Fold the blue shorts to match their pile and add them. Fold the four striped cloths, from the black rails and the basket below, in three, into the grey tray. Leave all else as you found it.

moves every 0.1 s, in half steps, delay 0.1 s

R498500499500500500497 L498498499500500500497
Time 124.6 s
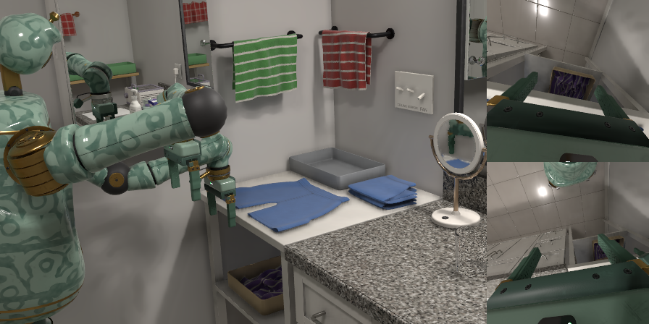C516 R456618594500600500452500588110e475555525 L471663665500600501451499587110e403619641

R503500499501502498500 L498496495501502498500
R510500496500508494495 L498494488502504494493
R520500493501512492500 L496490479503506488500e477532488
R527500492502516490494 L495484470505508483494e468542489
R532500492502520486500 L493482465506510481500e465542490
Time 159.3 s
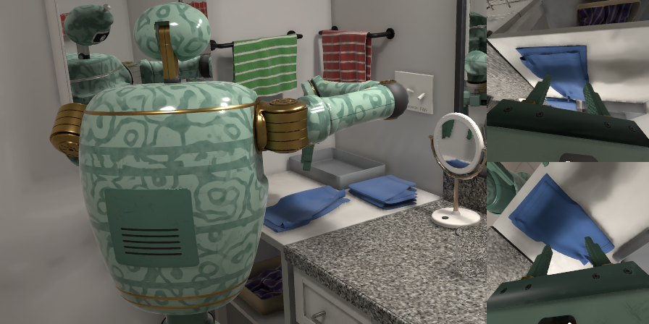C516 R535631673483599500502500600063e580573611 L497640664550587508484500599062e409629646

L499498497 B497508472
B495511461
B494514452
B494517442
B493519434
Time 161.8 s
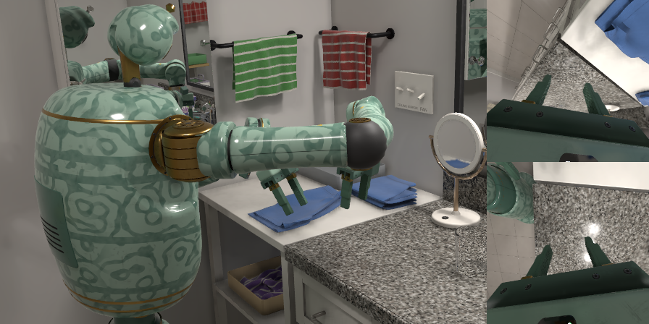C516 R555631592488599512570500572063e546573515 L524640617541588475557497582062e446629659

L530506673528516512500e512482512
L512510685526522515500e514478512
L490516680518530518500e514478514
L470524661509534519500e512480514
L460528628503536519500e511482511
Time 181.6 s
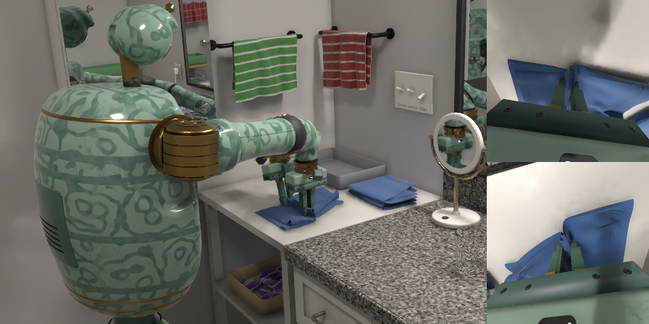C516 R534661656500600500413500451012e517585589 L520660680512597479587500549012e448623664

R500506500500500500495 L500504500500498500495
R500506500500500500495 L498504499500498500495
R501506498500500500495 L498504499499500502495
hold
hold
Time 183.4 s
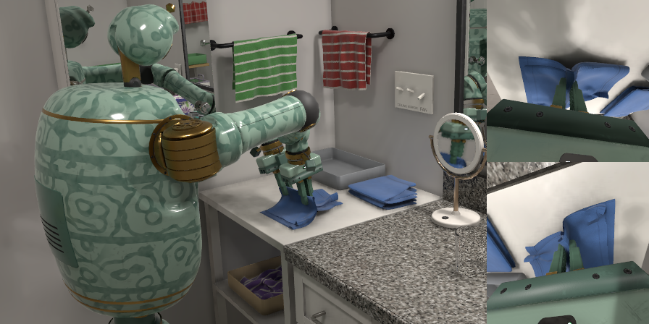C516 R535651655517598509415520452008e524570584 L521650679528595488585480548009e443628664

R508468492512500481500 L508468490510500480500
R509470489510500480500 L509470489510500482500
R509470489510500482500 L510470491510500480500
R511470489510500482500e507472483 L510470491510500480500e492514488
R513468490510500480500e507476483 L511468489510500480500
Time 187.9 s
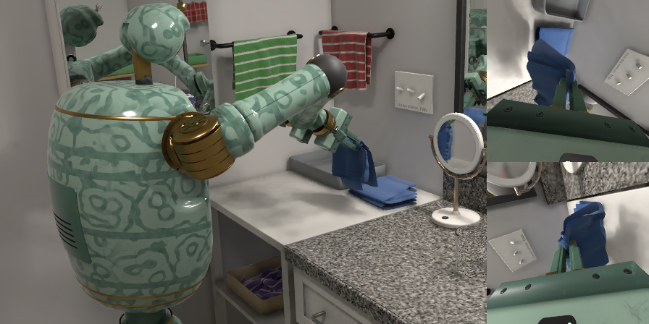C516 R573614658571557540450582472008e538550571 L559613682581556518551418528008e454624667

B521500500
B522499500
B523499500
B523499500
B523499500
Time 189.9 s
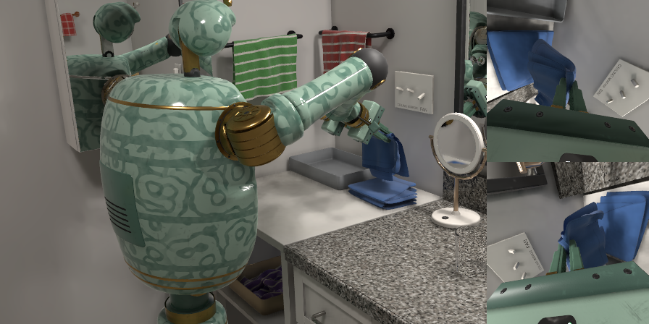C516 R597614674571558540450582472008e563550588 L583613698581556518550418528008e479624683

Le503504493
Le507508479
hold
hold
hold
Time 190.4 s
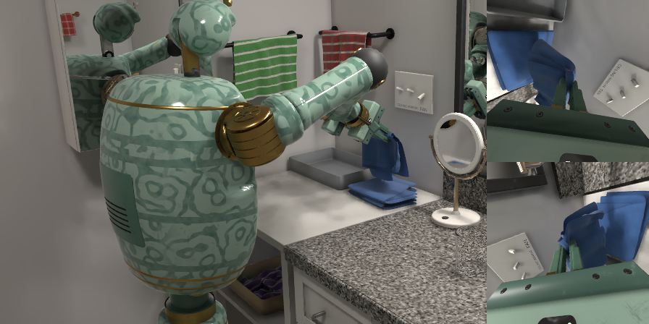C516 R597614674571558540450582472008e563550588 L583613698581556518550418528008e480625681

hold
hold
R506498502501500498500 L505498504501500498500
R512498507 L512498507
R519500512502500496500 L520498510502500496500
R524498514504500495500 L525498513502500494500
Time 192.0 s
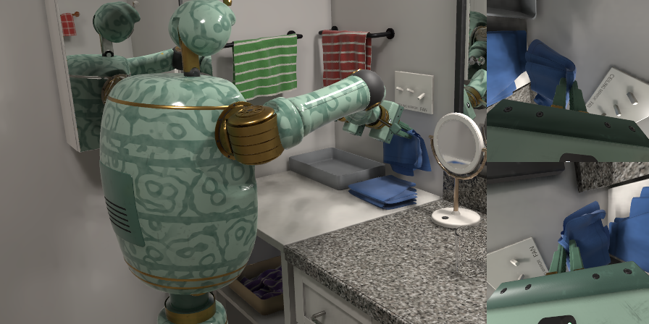C516 R615615685576549542457587476008e562563594 L601614709586547520542413524008e487613683

R518516510 L518516508
R505520504503498499500 L507522503
R498528499 L498528499
R495532496 L495532496
R491534496 L492534494
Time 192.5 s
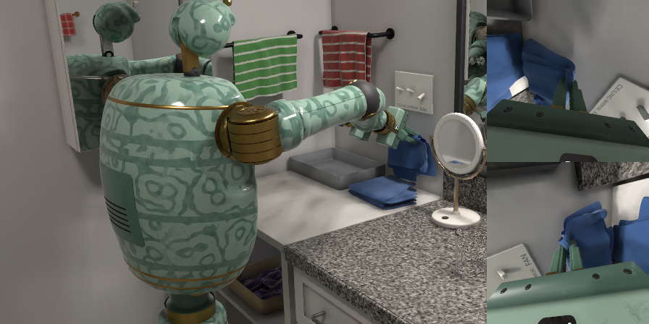C516 R619620687577547543459588477008e560570597 L606620711586546521541412523008e489611683

R489532495 L488534493
R486532492 L486532492
R485530489 L484530491
R483528489e508518492 L482528490
R480528490e508522492 L480526490
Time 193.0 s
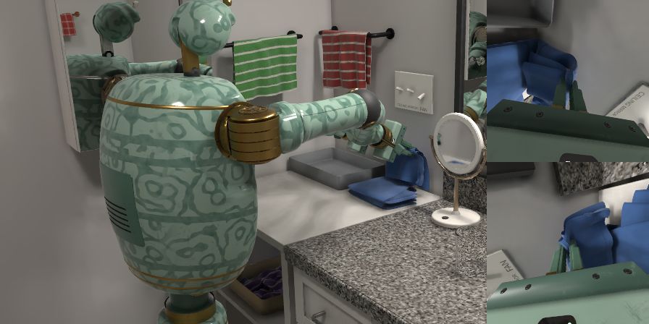C516 R616629686577547544459588477008e561574597 L603629710586546521541412523008e485617682

R479526489 L479526489
R478522486 L478524486
R476522486499502502500 L476522486
R475522487 L476522486
R473520487 L474520485499500502500
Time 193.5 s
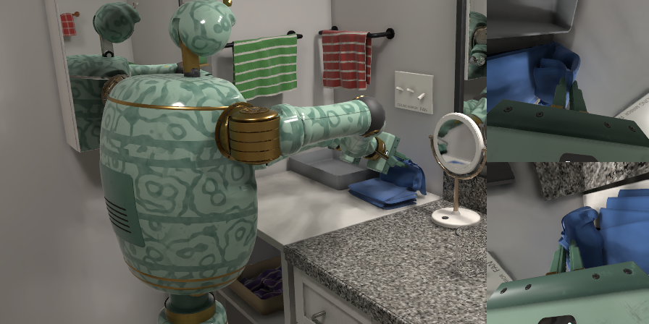C516 R611637682577548543458588477008e563578594 L597636706586546521541412523008e479625681

R472520484 L472520484e478526486
R475520483 L473520487e478526486
R474520485499500502500 L473518487
R474518485 L473518487499500502500
R472516484 L472518484
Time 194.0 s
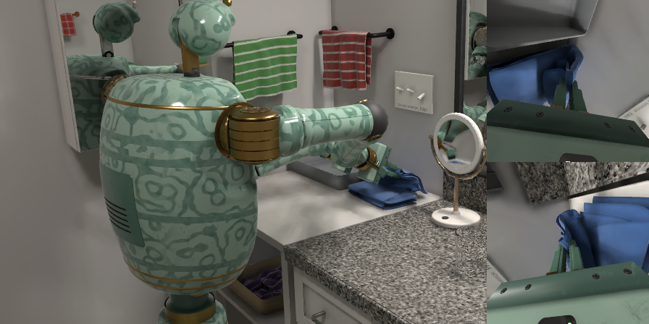C516 R603643678576548543458588477008e564581592 L590642702586547520542412524008e473632678

R472516484499500502500 L472518484499500502500
R472518484e501502498 L472516484
R472516484 L472514484
R472516484 L472514484
R474514485 L474514485
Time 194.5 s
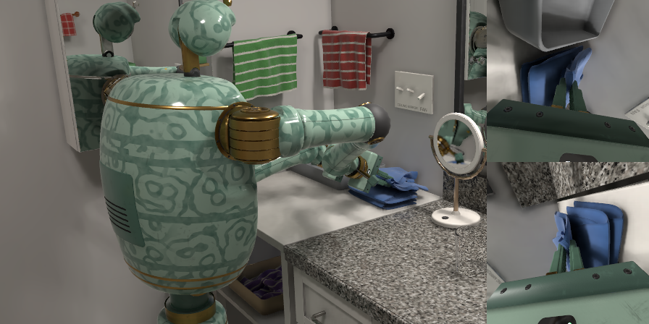C516 R596648674576549543457587476008e565582590 L582647698585548520543413524008e465638676

R475512487 L475512487499500502500
R480508490 L480508490
R486504492 L486506492
R492502494 L492502494
hold
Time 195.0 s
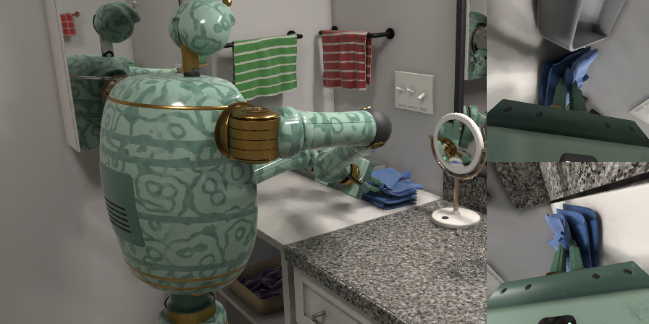C516 R590651671576549543457587476008e565584589 L577650695585549520544413524008e460641674

hold
hold
R500496500499500502509 L500496500500500500509
R502496501499500502510 L502494501500500500510
R502494501500500500505 L502494501500500500505
R502494501500500500504 L502496501500500500504
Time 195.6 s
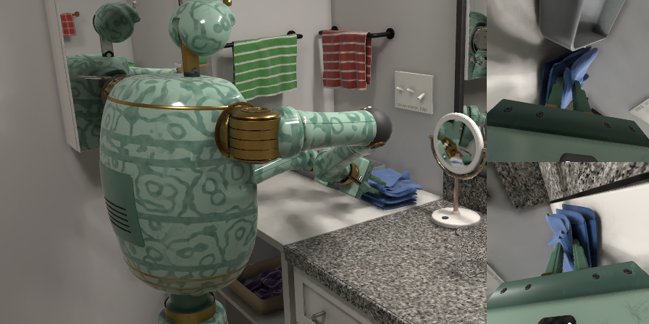C516 R590650671575550543456587476018e565584589 L576650695585549520544414524018e460641674

R502494501 L502494501
R500494500 L500494500
R497494497 L496494498
R493494495 L492494494
R488492493 L486492492
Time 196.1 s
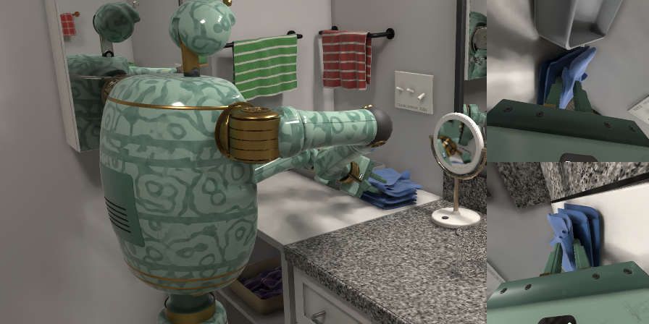C516 R590649671575550543456586476022e566583589 L577649695585549520544414524022e460641674

R484490491e502490501 L484492491
R480488490 L482490490
R479490489 L480488490
R481488488 L479488489
R480488490 L480488490
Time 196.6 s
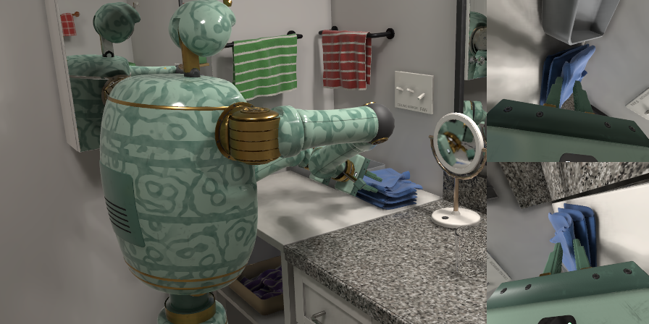C516 R586647669575550543456586476022e566581588 L573647693585549520544414524022e457643673

R482488490 L482488490
R484490491 L484490491
R488492493 L488492493
R490492494499500497500 L490492494
R490484492502500496500 L490484494502500496500
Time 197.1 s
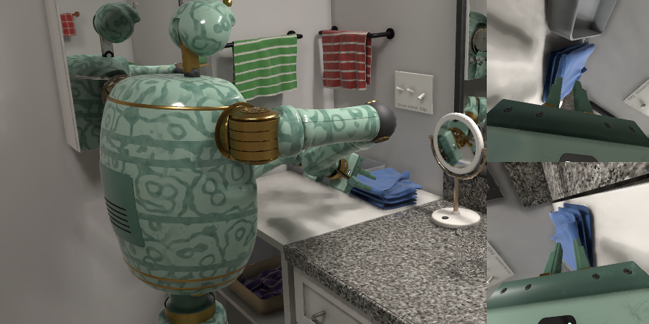C516 R581644666575550543456586476022e567580587 L568644690585549520544414524022e454644672

R488476488502500494503 L485476494502500494503
R484462482504500491500e505482493 L478462491504500491500e485506489
R479450478506500490500e506478492 L472448490506500490505
R478444476507502488500e506480490 L470444490507500488500
R478444474507502488504e506484490 L470444488507500488500
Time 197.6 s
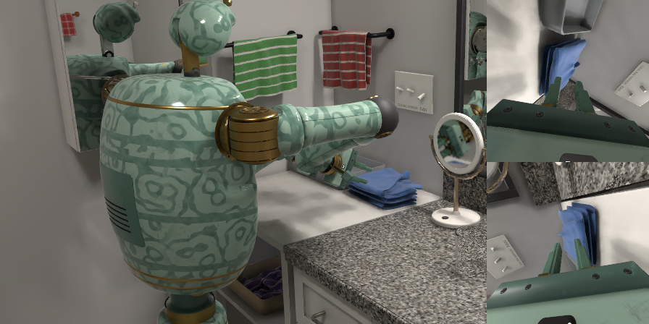C516 R577636662578544544462590478025e568576585 L563635688588543521539410521027e450646671

R478442476507500488500e504484491 L470444490507500488500
R478446476507500488500e503488493 L472446490507500488503
R482456480505502489500 L478456491505500489500
R488470486503502493500 L483470493503500493500
R493484495 L493484497
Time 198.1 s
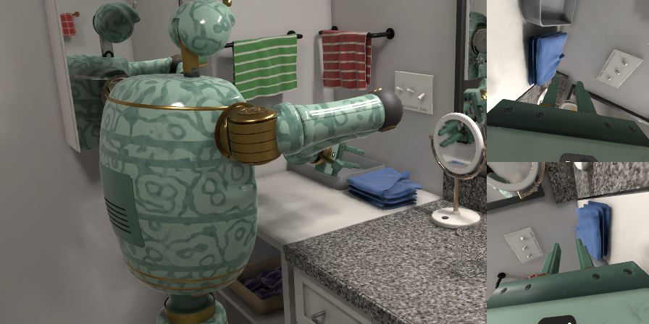C516 R571622656582533546472594484029e570573582 L555621685592532523528405516030e446647670

R498494499501500498500
hold
hold
R502496505505498498500 L497496501503494497500
R504492510509494495500 L497492503509490495500
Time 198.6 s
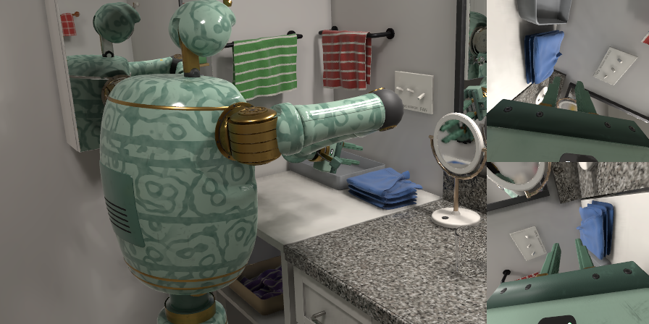C516 R571620655583531547473595485029e570572582 L554619685592530524527405515030e446647670

R508488516513490495500 L498490504514486493500
R510484522518488494500 L498488506516482492500
R513484527519486491500 L495484507519478491500
R513482527519486491503 L495482507521476487500
R513480527521484491500e497488501 L493484506521476487500
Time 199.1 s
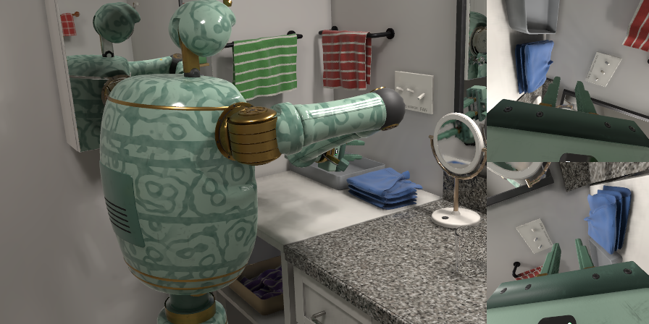C516 R573617661580519557480598496029e570572581 L554616686590520540519402506030e446649663

R512480529522484490500 L494482504522476488500
R512480529522484490500 L493482506522476488500
R511482526521484491500 L493484506520476489503
R513480527521484491500 L493482506520476489500
R513478527521484491500 L492482503522476488500
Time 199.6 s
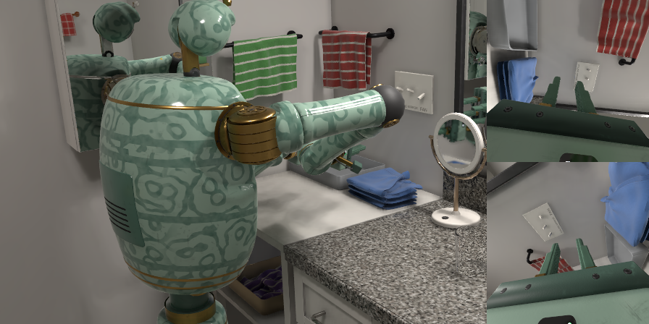C516 R577612669571499570488598513032e570570581 L552612688579500561508401489034e446650653

R511480526521486491500e505520493 L492482503522476488500
R511480526522486490500 L492482503522476488500
R513480525522484490500e501522498 L492480503522476488500
R512480524521484491500e499524497 L490480502522476488500
R510480524521484491500 L488482502521476487500
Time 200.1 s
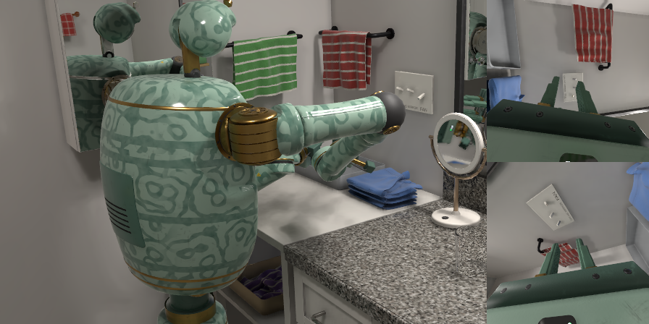C516 R581606676559478577494595531032e571574581 L550607688563478574502405470033e450650648

R512482524522486490500 L491482501520476489500
R512482524522486490500 L493482501522476490500
R512480524521484491503 L491482501522476488500
R510480524521484491500 L490482498521478487500
R510480522521486491500e489534515 L490482498520478489503e530492512
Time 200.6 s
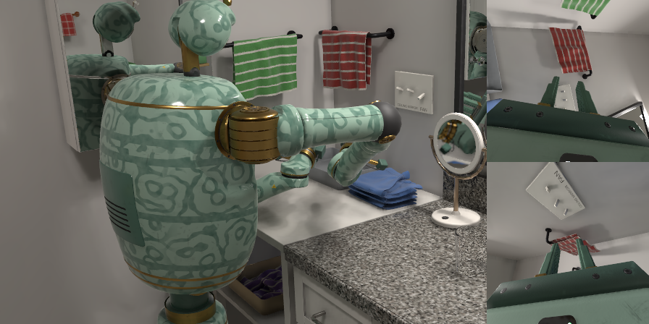C516 R584601683545457578496587549032e569580584 L548603689542456579500413451033e455648648

R512480522521486491500e487536516 L490482498522476490500e531490515
R512484522521486491500 L492484499522476490500
R511484520519486491500 L492484499520478489500
R508484516516488492500 L491486496517480490500
R507486514514490493500 L493488497515484491500
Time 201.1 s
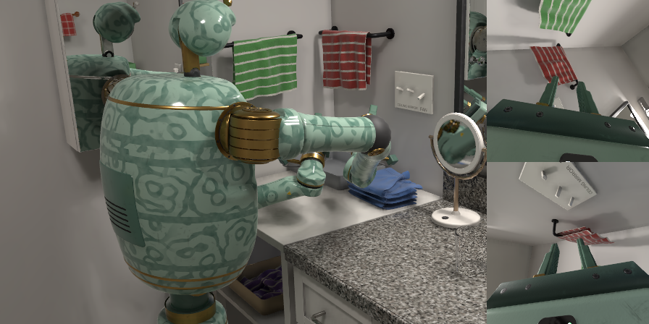C516 R587596690530439573495576565035e564589590 L546598688519437575504424435036e464644651

R504492510510492496500 L494492498511488494500
R502496505 L498494499
R500498500502500501500
hold
hold
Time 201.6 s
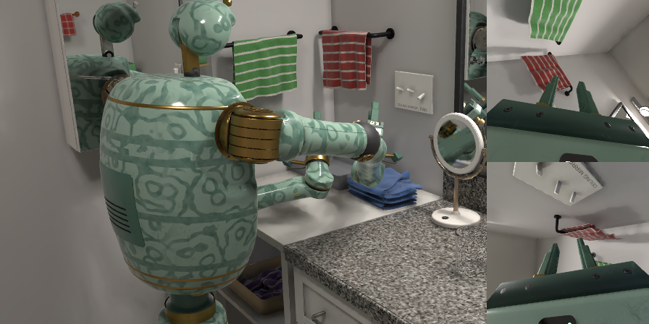C516 R588594692523432570494571570035e560593594 L545596688509430571506429429036e467643651

hold
Le501500513
Le502498527
Le502496527
hold
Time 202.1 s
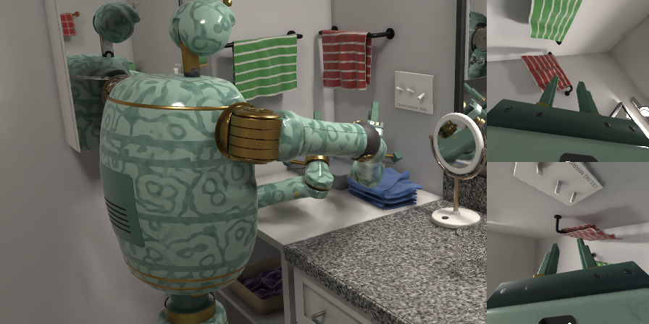C516 R588594692524432570494571570035e560593594 L545596688510430571506429430036e467642654

hold
hold
B500500505
B500500517
B500500532
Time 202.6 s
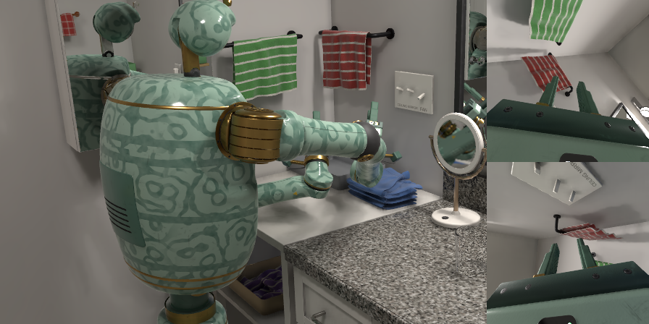C516 R587594694523432570493571570035e560593595 L544596689509430571507429430036e467642656

B500501547
B501501558
B501501565
B500501567
B500501567
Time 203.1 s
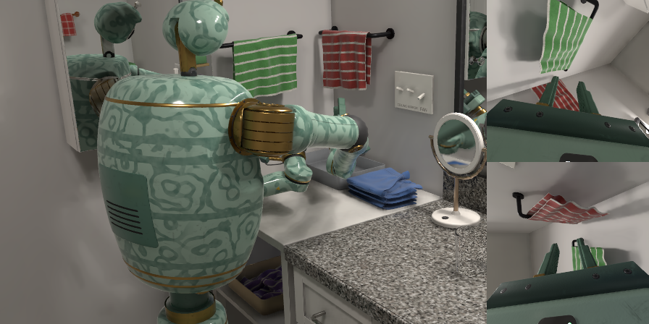C516 R563594720508432573479571567035e557593615 L521596706494430571522429433036e455642658

B500501561
B500501552
B500500537
B500500522
hold
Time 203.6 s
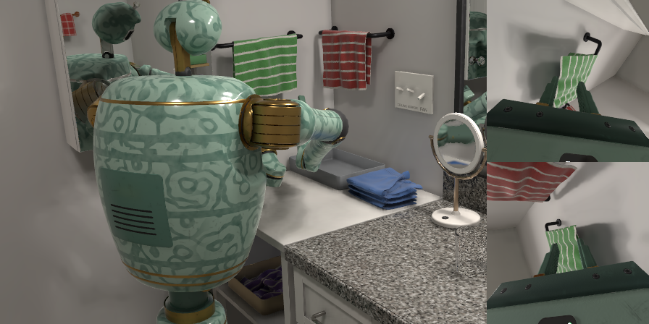C516 R536594739494432573466571562035e549593637 L497596718481430569534429438036e440642657

hold
hold
R498494504500500500503 L497496503
R497490507500500500505 L490490509500500500504
R495486513 L486486514
R495482517500498500500 L486484518
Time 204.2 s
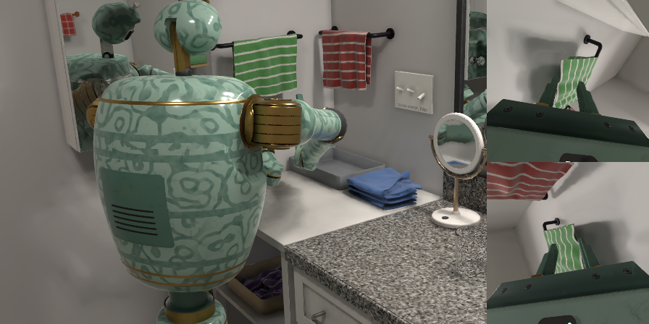C516 R535593740494432573466571562040e547593639 L496596719480430569534429438041e438642658

R496480520 L485480520
R495478522 L485478520500498500500
R495478522 L487478521
R497478523 L491476522500500500503
R497478523 L493476523
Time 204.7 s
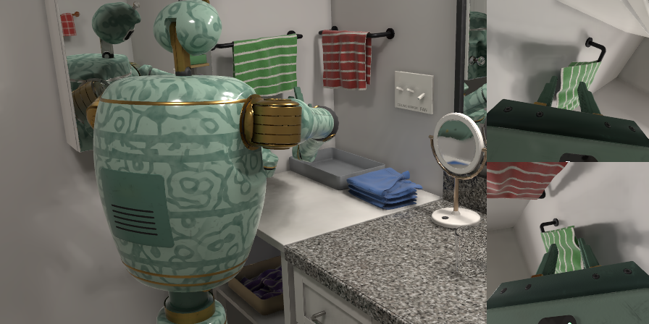C516 R534588746493432573465570562040e542591641 L492590724480430569535429439040e436641662

R495480522 L494478519
R498484516 L496482514
R500488511 L498486510
R500494506 L498492506
hold
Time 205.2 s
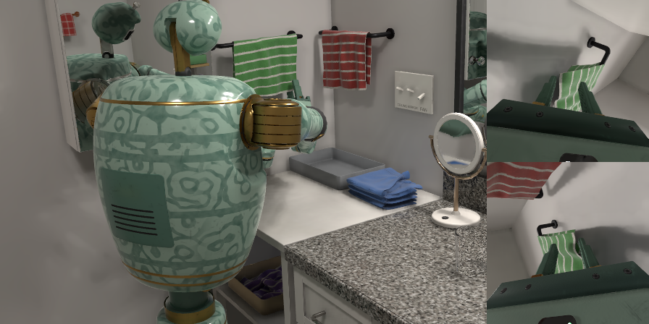C516 R533583751493432573465570562040e535592644 L491585729480430569534429438043e436640666

R500498500
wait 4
R498498499
L498500499
R498500499
hold
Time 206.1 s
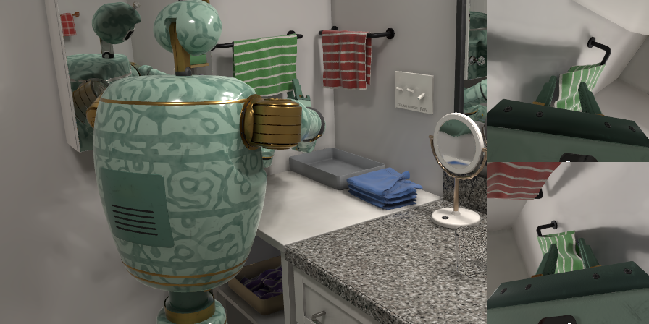C516 R533582751493432573465571562040e534592644 L491585730480430569535429438043e436640666

hold
R499498497
R499498497501500498495 L500498500500500500492
hold
hold
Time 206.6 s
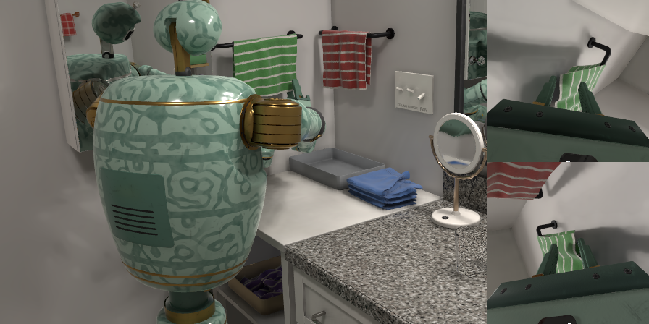C516 R533583751493432573466571562035e534592644 L491585730480430569535429438042e436640666

hold
R498498499500500500493 L499500497502500501493
hold
hold
hold
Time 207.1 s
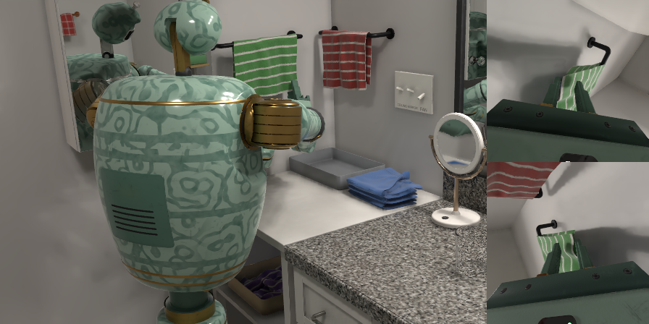C516 R533583751492432573466571562028e534592644 L491585730480430568535430438028e436640666

R501498498500500500493 L500498500501500498493
hold
hold
hold
R498500499500500500493 L499498497500500500493
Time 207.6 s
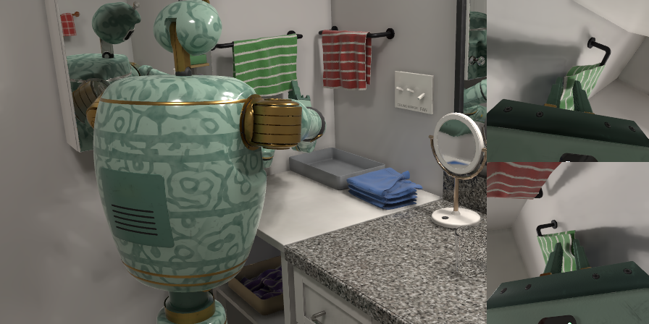C516 R533582751492432573466571562021e534592644 L491585730480430568534430438021e436640666

hold
hold
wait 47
R500498500500500500495 L498500499500500500495
hold
R499500497500500500497
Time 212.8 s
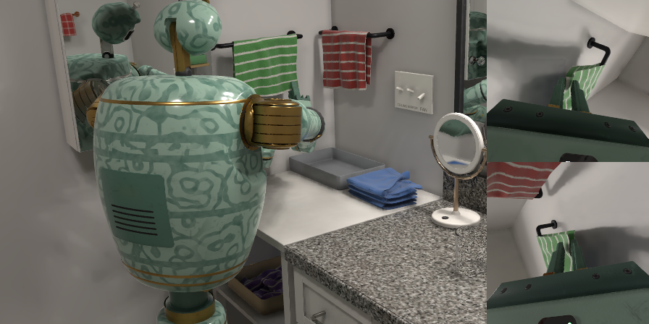C516 R533583751493432573466571562008e534592644 L491585730480430568534430438013e436640666

R499500497
L501498498500500500492
hold
hold
hold
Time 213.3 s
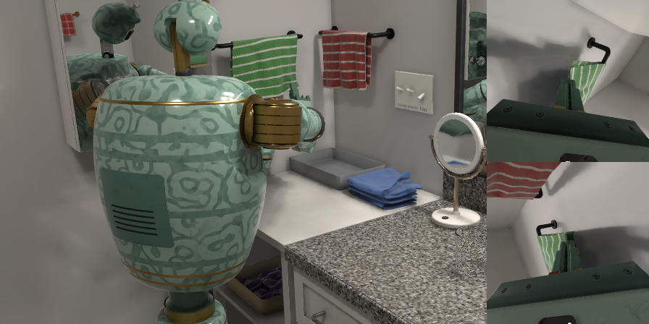C516 R533583751493432573466571562002e534592644 L491585730480430568534430438002e436640666

hold
hold
hold
hold
hold
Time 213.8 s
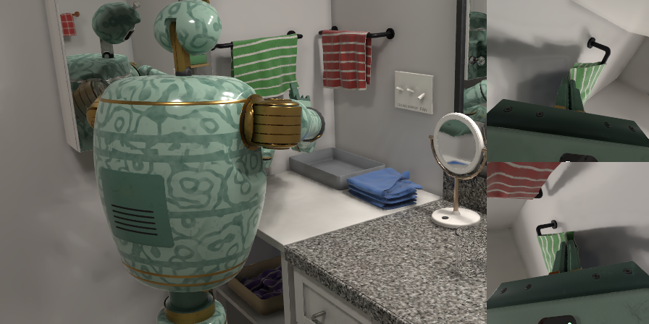C516 R533583751493432573466571562002e534592644 L491585730480430568534430438002e436640666

hold
hold
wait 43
Le493496517
Le482486542
R500498500 L501498498e478476558
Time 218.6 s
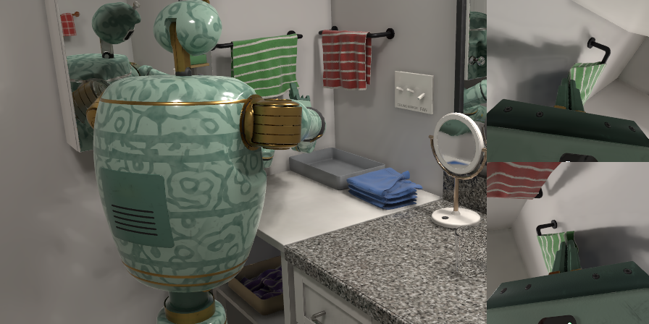C516 R533583751493432573466571562002e534592644 L491585730480430568534430438002e435639667

Le479468561
Le483466558
Le487462553
L501500498498500499500e490460550
L500504500
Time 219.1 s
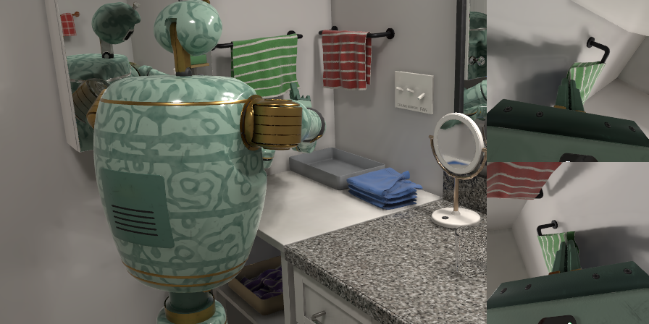C516 R533583751493432573466571562002e534593644 L491585729479430568535430438002e431633681

L498504499500500500500
hold
hold
R498500499
hold
hold
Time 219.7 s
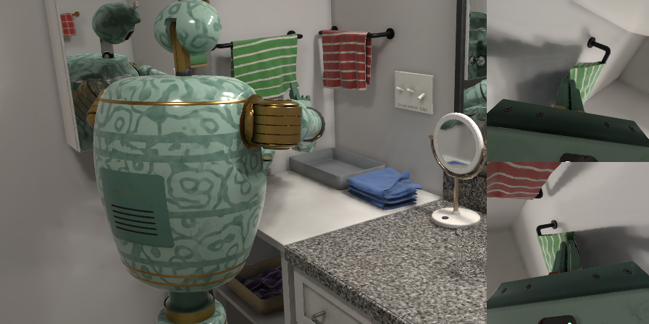C516 R533583751493432573466571562002e534592644 L491585730479430568535429438002e431633680

hold
B498500497
B492499486
B484498471
B476498457
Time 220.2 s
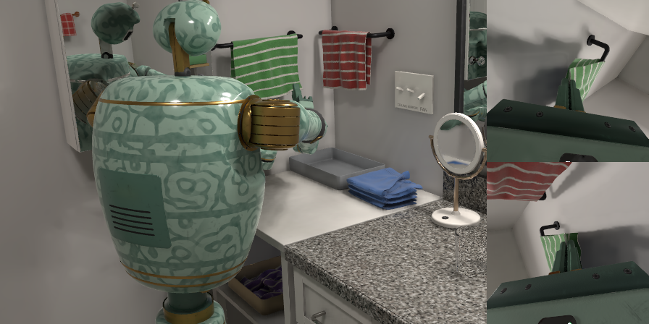C516 R535583749494432574467571562002e534592641 L493586728481430569533429438002e432633679

B469499444
B465499437
B462498432
B462498432
B465499438
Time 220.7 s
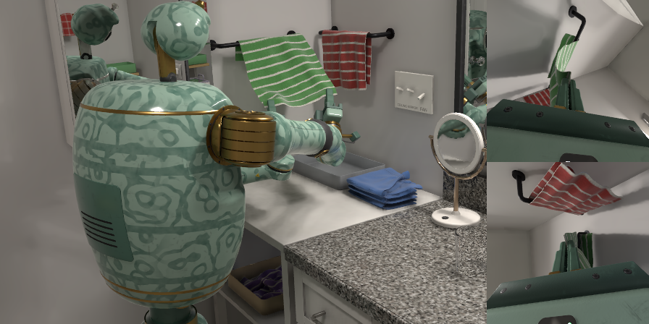C516 R561583708511432573483571569002e534592608 L514585698497430571518430431002e443633667

B470499446
B477498458
B485498474
B493499489
hold
